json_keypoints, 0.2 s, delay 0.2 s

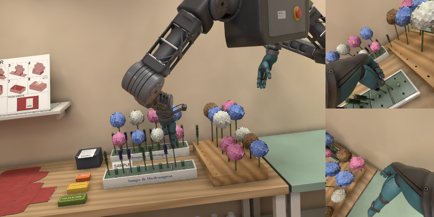R 250 -395 340, -25 49 -83, 77 -43 -48, 96, tips 15 -12 123, 21 106 124, 4 106 125, -13 107 122. L 384 145 165, -7 -2 -100, -76 65 4, 5, tips 15 -37 125, 24 -55 125, 6 -60 126, -10 -41 62. Base. Camera -634 1067 617, 74 -64 -21, -67 -74 -11
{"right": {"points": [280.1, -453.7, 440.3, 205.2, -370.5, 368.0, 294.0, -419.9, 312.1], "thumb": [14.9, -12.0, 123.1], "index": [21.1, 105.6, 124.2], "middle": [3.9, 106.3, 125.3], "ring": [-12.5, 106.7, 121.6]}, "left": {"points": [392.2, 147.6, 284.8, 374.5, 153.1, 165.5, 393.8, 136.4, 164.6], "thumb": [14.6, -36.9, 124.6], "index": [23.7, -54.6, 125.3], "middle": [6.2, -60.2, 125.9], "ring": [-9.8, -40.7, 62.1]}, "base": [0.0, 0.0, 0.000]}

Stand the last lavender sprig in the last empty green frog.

{"right": {"points": [280.3, -453.8, 440.2, 205.4, -370.5, 368.0, 294.2, -419.9, 312.1]}, "left": {"points": [402.1, 153.0, 261.8, 384.2, 154.6, 142.7, 399.4, 141.7, 141.9], "thumb": [13.5, -40.2, 123.7], "middle": [6.1, -56.7, 124.6], "ring": [-9.9, -40.7, 62.0]}, "base": [-0.1, -0.1, 0.000]}
